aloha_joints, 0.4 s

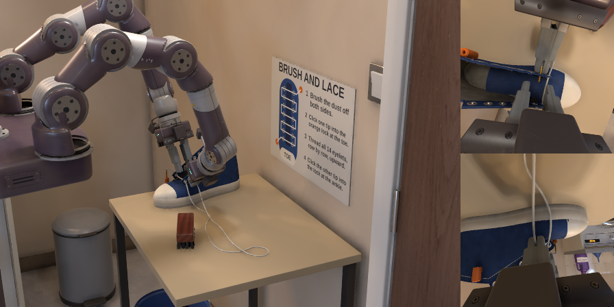R joints 5 45 46 71 74 52 17, 459 -57 74, 5 76 -65, -100 0 -8, 2. L joints -16 55 -3 111 78 21 -148, 457 -5 99, 9 -39 -92, -100 -4 -9, 26. Torso joints 789. Base. Camera -353 -1557 782, 50 80 -35, 85 -53 -1
[-0.277, 0.964, -0.058, 1.941, 1.362, 0.366, -2.579, 0.28, 0.096, 0.787, 0.803, 1.238, 1.289, 0.912, 0.288, 0.02, 0.789, 0.000, 0.000, 0.000]

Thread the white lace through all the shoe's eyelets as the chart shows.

[-0.283, 1.011, -0.032, 1.888, 1.436, 0.398, -2.688, 0.10, 0.096, 0.786, 0.803, 1.239, 1.289, 0.912, 0.288, 0.00, 0.789, 0.000, 0.000, 0.000]
